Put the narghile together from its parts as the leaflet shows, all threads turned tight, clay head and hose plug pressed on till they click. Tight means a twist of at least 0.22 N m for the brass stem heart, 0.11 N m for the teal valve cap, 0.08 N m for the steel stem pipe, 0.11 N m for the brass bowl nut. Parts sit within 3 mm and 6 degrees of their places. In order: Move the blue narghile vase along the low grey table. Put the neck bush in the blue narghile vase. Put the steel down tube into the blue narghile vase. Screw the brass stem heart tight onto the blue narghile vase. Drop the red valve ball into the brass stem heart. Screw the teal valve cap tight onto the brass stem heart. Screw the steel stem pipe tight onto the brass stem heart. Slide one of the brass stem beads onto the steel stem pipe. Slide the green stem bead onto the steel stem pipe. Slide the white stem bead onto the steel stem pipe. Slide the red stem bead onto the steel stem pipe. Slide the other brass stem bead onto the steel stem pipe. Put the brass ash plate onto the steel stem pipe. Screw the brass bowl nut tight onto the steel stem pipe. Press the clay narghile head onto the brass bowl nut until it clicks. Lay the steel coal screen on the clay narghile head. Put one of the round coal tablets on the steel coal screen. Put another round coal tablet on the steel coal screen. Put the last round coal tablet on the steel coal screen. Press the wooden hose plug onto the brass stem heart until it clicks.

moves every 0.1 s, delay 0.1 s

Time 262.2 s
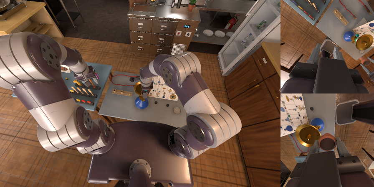C561 R511669341500600500495500400057e530560299 L426638342496599513594500534045e448537284

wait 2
R501499499
hold
B504500500
B514500501
B528500502
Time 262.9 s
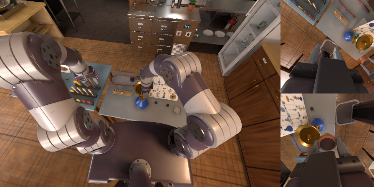C561 R511669342500600501495501400057e530560300 L426637342496599513594500534045e448537285

B540500503
B547501504
B546501504
B541500503
B529500502
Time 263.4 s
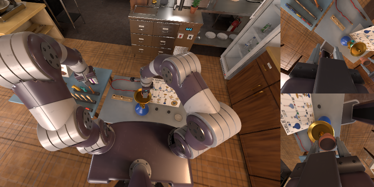C561 R511669340500600500495500400057e530560299 L426638341496599513594500534045e448537283

B513500501
hold
hold
hold
hold
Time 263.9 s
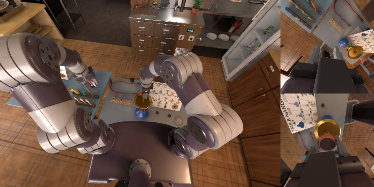C561 R511668341500600501495501400057e530560300 L426637342496599514594499534045e448537285

hold
hold
hold
hold
hold
